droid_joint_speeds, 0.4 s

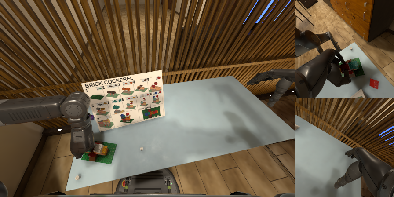R joints 40 110 -30 114 -82 54 -163, 394 -469 293, 0 0 -100, 100 0 0, 96, tips 15 -12 123, 21 106 124, 4 106 125, -13 107 122, -28 104 102. L joints 98 64 -106 137 102 -94 -98, 237 278 128, 20 21 -96, 97 8 22, 16, tips 17 -25 107, 18 -67 108, 7 -45 63, -10 -43 56, -22 -42 51. Torso joints 235. Base. Head 0 46. Camera 117 -1 597, 63 0 -78, 0 -100 0

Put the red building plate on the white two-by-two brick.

[0.00, 0.00, 0.00, 0.00, 0.00, 0.00, 0.00, 0.00, 0.000, 0.000, 0.000, 0.000, 0.000, 0.000, 0.000, 0.000, 0.000, 0.000, 0.000, 0.000, 0.000, 0.000, 0.000, -0.08, -0.51, 0.03, 0.21, -0.08, 0.04, 0.29, 0.99, 0.000, 0.000, 0.000, 0.000, 0.000, 0.000, 0.000, 0.000, 0.000, 0.000, 0.000, 0.000, 0.000, 0.000, 0.000, 0.000, 0.000, 0.000, 0.000, 0.00, 0.00]
